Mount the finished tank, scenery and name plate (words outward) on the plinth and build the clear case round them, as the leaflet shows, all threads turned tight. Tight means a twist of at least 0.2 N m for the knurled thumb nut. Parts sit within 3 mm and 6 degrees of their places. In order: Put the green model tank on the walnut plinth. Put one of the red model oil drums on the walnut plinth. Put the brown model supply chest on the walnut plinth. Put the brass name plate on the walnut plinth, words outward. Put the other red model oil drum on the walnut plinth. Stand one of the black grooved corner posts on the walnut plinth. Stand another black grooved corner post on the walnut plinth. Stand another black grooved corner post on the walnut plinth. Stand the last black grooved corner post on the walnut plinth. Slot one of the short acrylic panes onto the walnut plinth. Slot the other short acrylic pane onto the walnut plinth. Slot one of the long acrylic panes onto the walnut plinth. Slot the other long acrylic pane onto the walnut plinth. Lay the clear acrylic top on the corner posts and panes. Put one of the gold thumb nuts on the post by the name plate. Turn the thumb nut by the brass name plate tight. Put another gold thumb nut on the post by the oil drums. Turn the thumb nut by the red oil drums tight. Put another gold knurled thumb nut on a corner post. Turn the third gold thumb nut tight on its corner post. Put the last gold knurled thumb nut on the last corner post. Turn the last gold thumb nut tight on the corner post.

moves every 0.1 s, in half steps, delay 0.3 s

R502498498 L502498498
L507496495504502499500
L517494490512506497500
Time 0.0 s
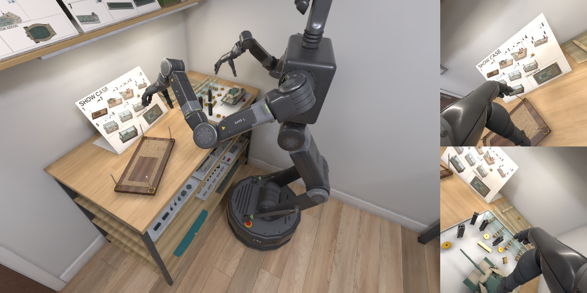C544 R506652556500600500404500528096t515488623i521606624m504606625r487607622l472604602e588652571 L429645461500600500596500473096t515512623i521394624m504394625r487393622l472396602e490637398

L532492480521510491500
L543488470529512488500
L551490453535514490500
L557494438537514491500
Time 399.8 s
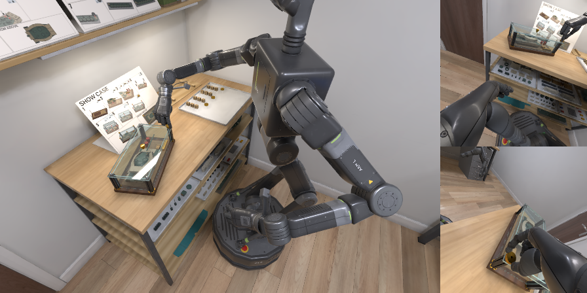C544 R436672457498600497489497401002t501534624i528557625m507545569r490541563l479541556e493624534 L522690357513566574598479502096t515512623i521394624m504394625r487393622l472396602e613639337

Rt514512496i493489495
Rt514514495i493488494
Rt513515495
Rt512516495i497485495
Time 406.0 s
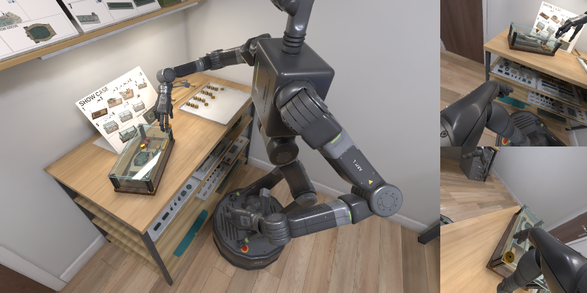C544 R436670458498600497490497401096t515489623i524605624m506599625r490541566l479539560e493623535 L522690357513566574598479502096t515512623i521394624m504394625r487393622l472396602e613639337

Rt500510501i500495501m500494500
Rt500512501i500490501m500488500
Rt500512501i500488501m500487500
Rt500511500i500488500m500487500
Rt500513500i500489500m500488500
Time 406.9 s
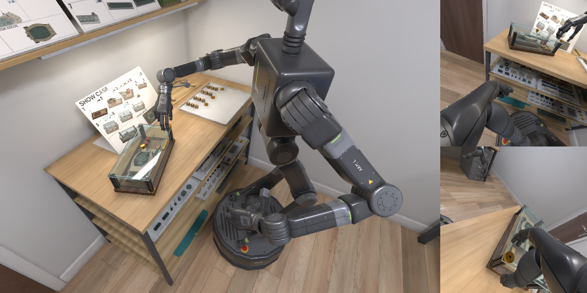C544 R436670458498600497490497401063t515508624i524587626m506586625r490541566l479539560e493623535 L522690357513566574598479502096t515512623i521394624m504394625r487393622l472396602e613639337

Rt500502500i500494500m500495500
R500502500t500502500i500496500m500497500
Rm500498500l500500499
Rt501508499i500495499m500497499r500500498l500501498
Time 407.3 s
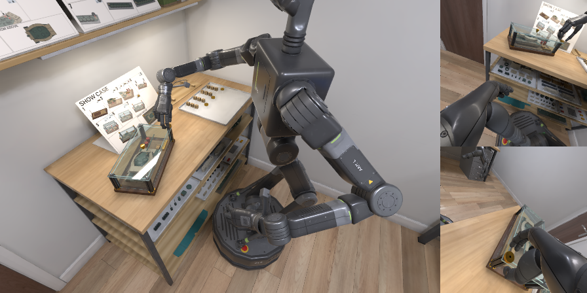C544 R436670458498600497490497401039t515520624i524575626m506574625r490541566l479539560e493623535 L522690357513566574598479502096t515512623i521394624m504394625r487393622l472396602e613639337

R498500500t501500500i500499500m501500500r500499500l500501500
Rt500501500i500501500l500500501
Rt500498500r500500501
R498502500
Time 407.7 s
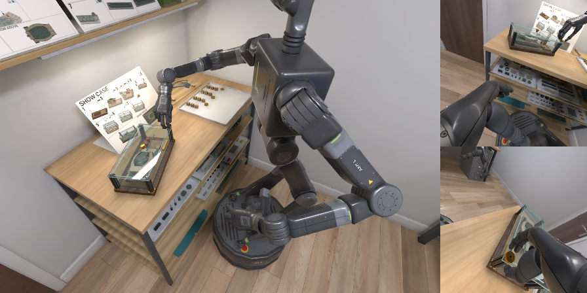C544 R436671458498600497490497401033t515523624i524570625m506571625r490541566l479539559e493623535 L522690357513566574598479502096t515512623i521394624m504394625r487393622l472396602e613639337

R498504500
R498506500
R498506500
hold
R500502500
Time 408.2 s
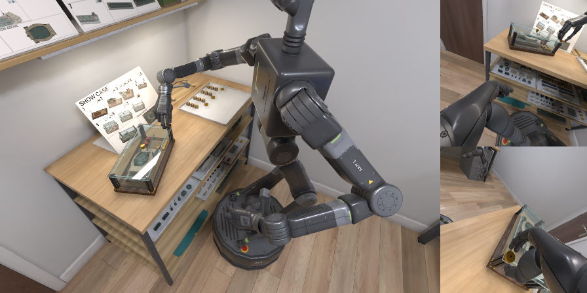C544 R436671458498600497490497401033t515523624i524571625m507571625r490540566l479539560e493624535 L522690357513566574598479502096t515512623i521394624m504394625r487393622l472396602e613639337

hold
hold
R498500500
Rt500501500i500497500m499498500
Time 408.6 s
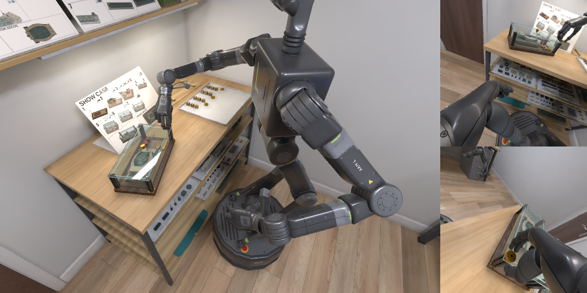C544 R436672458498600497490497401033t515523624i524571625m507571625r490540566l479539560e493624535 L522690357513566574598479502096t515512623i521394624m504394625r487393622l472396602e613639337

Rt500504500i500495500m499496500
Rm500496500
Rt500504500m500496500
Rt500505499i500496499m500498499r500500499l500500499
Rt501512497i499493498m500495498r500500497l500500497
Rt501517495i499490497m500492497l501500497
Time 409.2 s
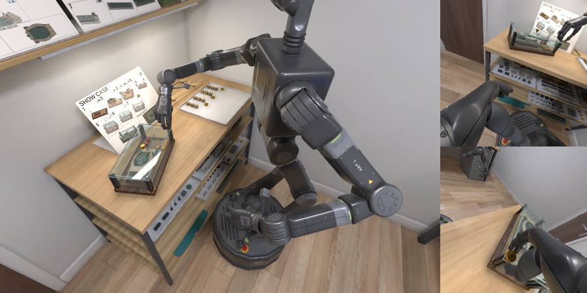C544 R436672458498600497490497401026t516526624i524567626m506568625r490540566l479539560e493624535 L522690357513566574598479502096t515512623i521394624m504394625r487393622l472396602e613639337

Rt500508498i499494499m500496499r500500497
Rm500496499r500500497l501501497
hold
Rt500505499i499495499m500497500r500500497
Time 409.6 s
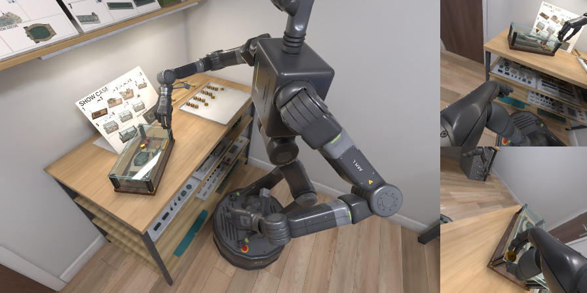C544 R436672458498600497490497401019t516531623i524565625m506565624r490540564l479539557e493624535 L522690357513566574598479502096t515512623i521394624m504394625r487393622l472396602e613639337

Rt500503500i500496499m500498500r500500497l500500498
Rt501509498i499493498m500495499
Rt502521493i498488496m499490496r499501499l500501498
Rt503531487i497483494m499486493r499501499
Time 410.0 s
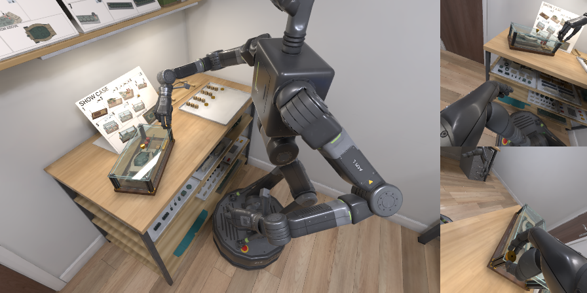C544 R436672458498600497490497401020t516530624i524565626m506565625r491540560l479540555e493624535 L522690357513566574598479502096t515512623i521394624m504394625r487393622l472396602e613639337

Rr499501499l500501499
Rt503531486i498481493m500484493r500501498l500501499
Rt503530487
Rr500501499l500500499
Ri496482494r500501499l500500499
hold
Rr500501499l502498502
Rt503531486
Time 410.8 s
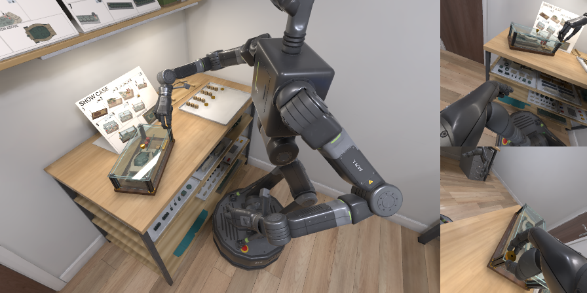C544 R436672458498600497490497401017t516531624i525563625m507564624r490542556l478542551e493624535 L522690357513566574598479502096t515512623i521394624m504394625r487393622l472396602e613639337

Rl501498502
Rl501498502
hold
Ri497482493
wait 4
R500500500500508500500
R500500500500514500500
R500498500500518500500
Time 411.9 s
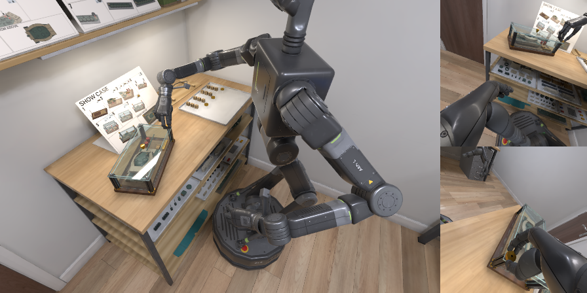C544 R436672458498600497490497401017t516532624i525563625m507564625r490543556l480538554e493624535 L522690357513566574598479502096t515512623i521394624m504394625r487393622l472396602e613639337

R500498500500518500500
R500500500500518500500
R500500500498516500500
R500498502498516500500e508492513
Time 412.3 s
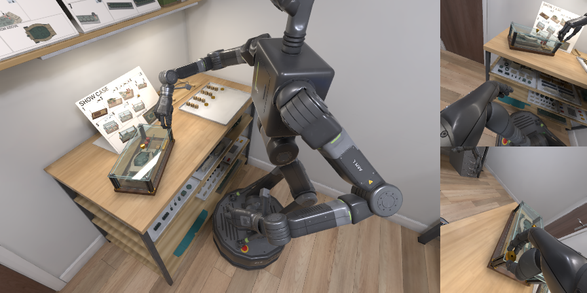C544 R436672458498600497481497402017t515532623i525563625m507564625r490543556l480538554e494624536 L522690357513566574598479502096t515512623i521394624m504394625r487393622l472396602e613639337

R500498502500518500500
R500500500500518500500
R500498500500516502500
R500498502500510502500
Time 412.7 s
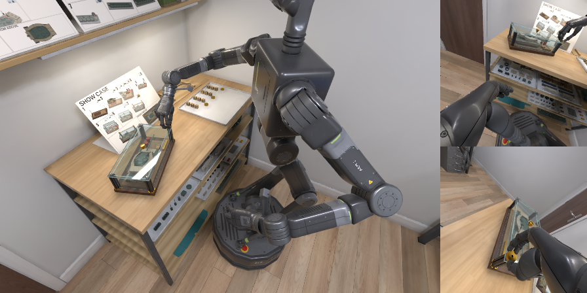C544 R436672458497600496470496405016t512532623i525562625m507565625r490543556l480538554e496623538 L522690357513566574598479502096t515512623i521394624m504394625r487393622l472396602e613639337

R500498502500506500500
hold
hold
R500500502500506500500
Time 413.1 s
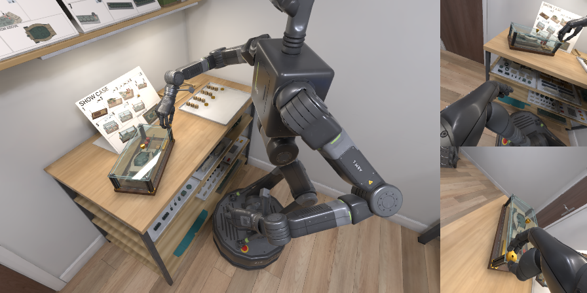C544 R436672458496600497461496408016t511532623i525562625m507566625r490543556l480538554e497623539 L522690357513566574598479502096t515512623i521394624m504394625r487393622l472396602e613639337

R500500502500514500500
R500500502500518500500
R501500504500520500500
R501500504500520500500
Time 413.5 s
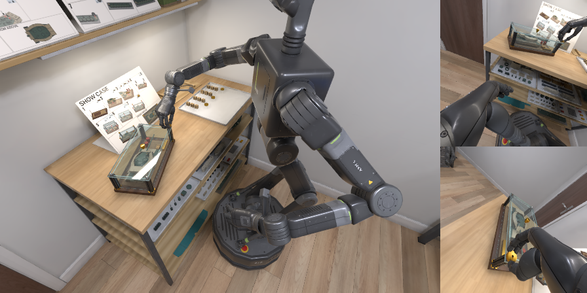C544 R436672458496600497458495409016t510532623i525562625m507566625r490543556l480538554e498623540 L521690357513566574598479502096t515512623i521394624m504394625r487393622l472396602e613639337

R499500504500520500500
R499498504
R499498504500506500500
hold
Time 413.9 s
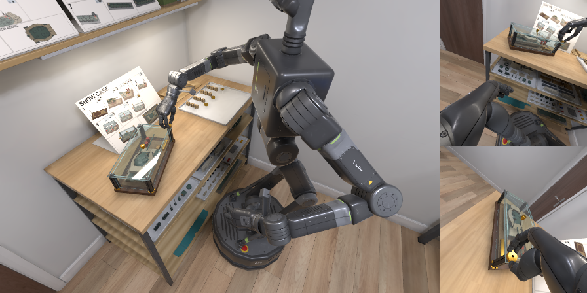C544 R437672458496600497447495416016t508533623i525561625m508566625r490543556l480538554e499623541 L521690357513566574598479502096t515512623i521394624m504394625r487393622l472396602e613639337

hold
R499498504500506500500
R499498504500512500500
R499498504500516500500
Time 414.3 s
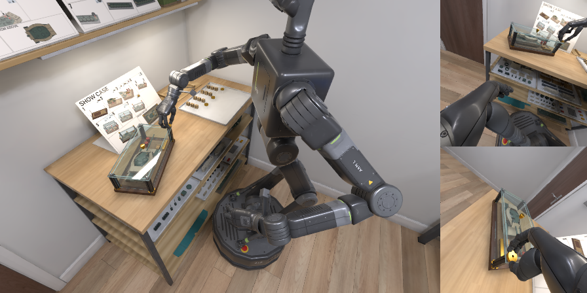C544 R437672458495600496444494418015t508533622i525561625m508567625r490543556l480538554e500623541 L521690357513566574598479502096t515512623i521394624m504394625r487393622l472396602e613639337

R501498504500516500500
R501498504500516500500
R499498504500514500500
R499498504500510500500
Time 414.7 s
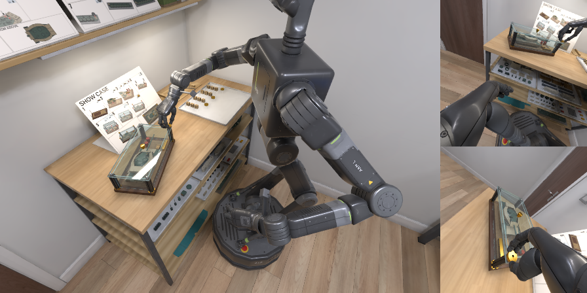C544 R437672458495600496437494423015t507533622i525561625m508567625r490543556l480538554e501624541 L521690357513566574598479502096t515512623i521394624m504394625r487393622l472396602e613639337

hold
hold
hold
R499498504502506500500
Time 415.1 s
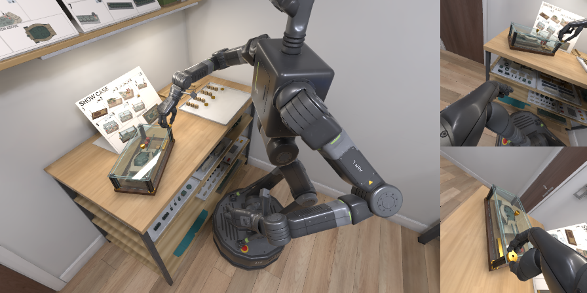C544 R437672458494600496432493427015t507534622i525561625m508567625r490543556l480538554e501625541 L521690357513566574598479502096t515512623i521394624m504394625r487393622l472396602e613639337

R499498504502512500500
R499498504500516500500
R499498504500516500500
hold
hold
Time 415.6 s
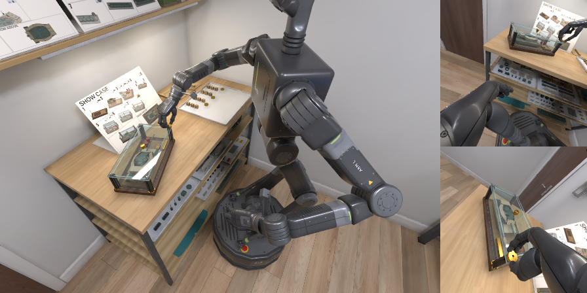C544 R437672458494600497430493429015t507534622i525561625m508567625r490543556l480538554e501625541 L521690357513566574598479502096t515512623i521394624m504394625r487393622l472396602e613639337

hold
R499498504500508500500
R499498504500514500500
R499498504502516500500
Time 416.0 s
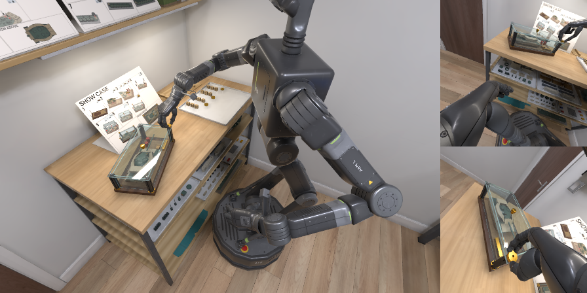C544 R437672457494600497425493434015t507534622i525561625m508567625r490543556l480538554e502626540 L521690357513566574598479502096t515512623i521394624m504394625r487393622l472396602e613639337

R499498504502514500500
R501498504500510500500
R499498504500506500500
hold
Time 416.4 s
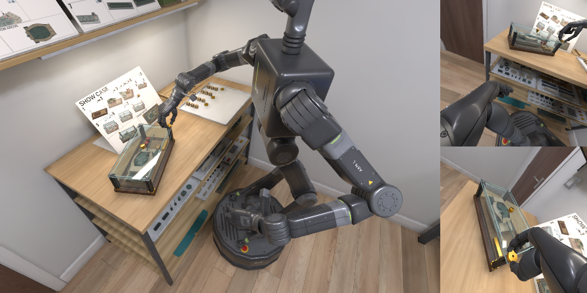C544 R437672457493600497421493440015t506534622i526560625m508567626r490543556l480538554e502627540 L521690357513566574598479502096t515512623i521394624m504394625r487393622l472396602e613639337

hold
R499498504502506500500
R499498504502512500500
R499498504502516500500
